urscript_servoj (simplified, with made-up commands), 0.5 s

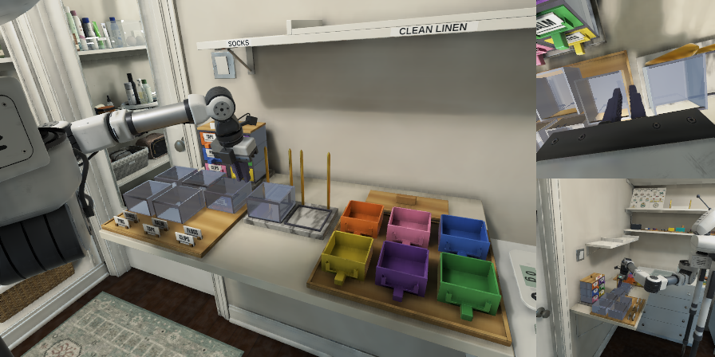R joints -60 91 83 112 99 87 129, 756 34 101, 27 0 -96, -1 -100 0, 14. Torso joints 656. Base. Camera 89 -408 456, 80 43 -42, 45 -89 -8
servoj([-1.0499, 1.5833, 1.4472, 1.9542, 1.7224, 1.5117, 2.2441])
rq_move(222)
set_torso([0.656])
set_base([0.000, 0.000, 0.0000])

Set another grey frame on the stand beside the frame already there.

servoj([-1.0892, 1.5787, 1.4507, 2.0097, 1.7235, 1.5101, 2.2335])
set_base([0.000, 0.000, 0.0003])
